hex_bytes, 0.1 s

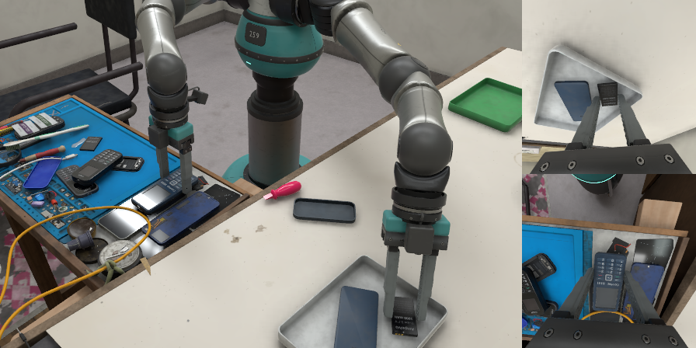R -172 576 728, -5 100 -1, 76 3 -65, 55. L 201 553 404, -5 91 -42, 99 -1 -13, 33. Camera 606, 0 61 79, 100 0 0

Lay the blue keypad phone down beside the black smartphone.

7FE80180B8008008002C98057FC806800800800766
